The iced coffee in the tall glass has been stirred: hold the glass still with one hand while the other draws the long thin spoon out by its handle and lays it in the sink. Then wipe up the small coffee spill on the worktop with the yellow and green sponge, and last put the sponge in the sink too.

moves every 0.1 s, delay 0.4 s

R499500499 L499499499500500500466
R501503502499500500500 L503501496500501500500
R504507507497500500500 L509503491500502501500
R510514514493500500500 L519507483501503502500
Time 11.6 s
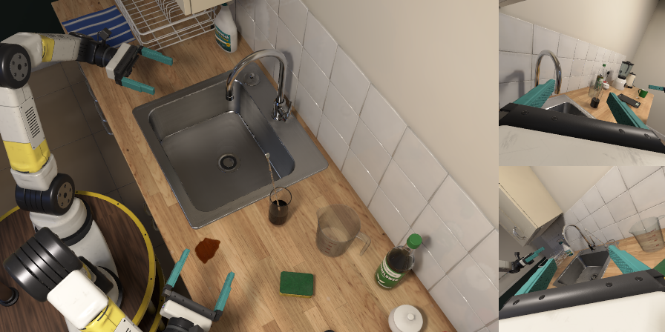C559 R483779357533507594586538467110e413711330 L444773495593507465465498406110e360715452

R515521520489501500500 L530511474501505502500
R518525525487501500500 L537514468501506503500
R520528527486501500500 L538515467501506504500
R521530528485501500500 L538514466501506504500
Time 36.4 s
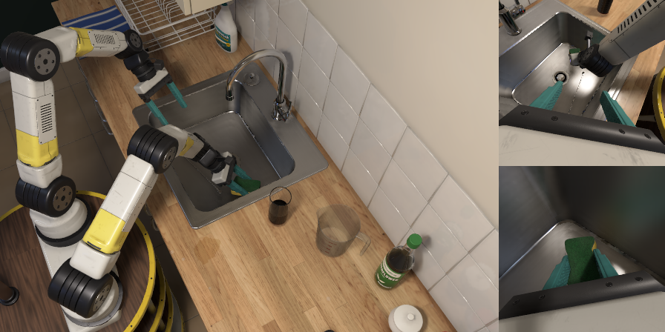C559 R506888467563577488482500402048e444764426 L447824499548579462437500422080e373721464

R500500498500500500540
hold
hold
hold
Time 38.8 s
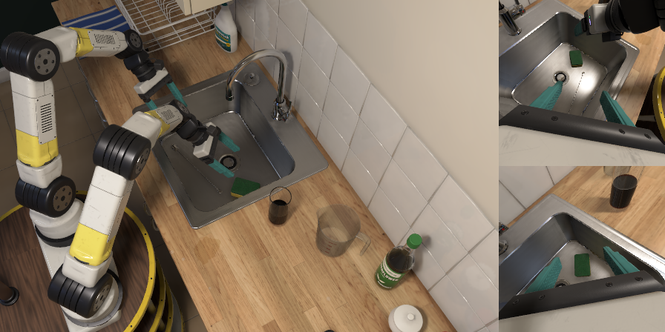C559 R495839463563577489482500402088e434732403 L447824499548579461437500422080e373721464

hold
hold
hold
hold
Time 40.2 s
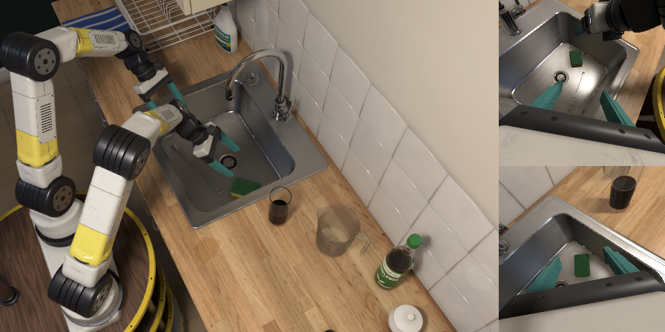C559 R495838462563577488482500402088e434732403 L447824499548579461437500422080e373721464

done
